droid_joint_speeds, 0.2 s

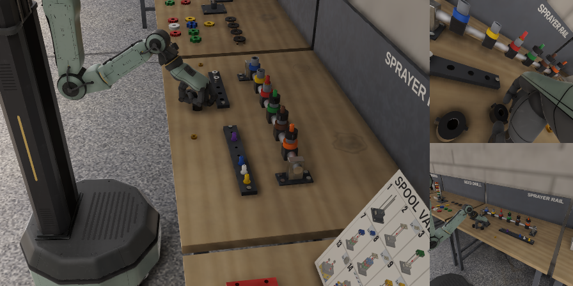R joints 4 -10 133 -11 -88 15, 473 -48 814, 0 0 -100, 92 -38 0, 26, tips 22 26 129, 22 88 130, 8 52 89, -13 48 80. Torso joints 580. Base. Camera 502 -1509 1685, 2 82 -58, 100 -3 -1

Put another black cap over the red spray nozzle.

[0.00, -0.06, -0.09, 0.00, 0.15, 0.03, 0.82, 0.000, 0.000, 0.000, 0.000, -0.006, 0.005, 0.000, 0.000, 0.000, 0.000, 0.000, 0.000, 0.000, 0.000, 0.000, 0.00]
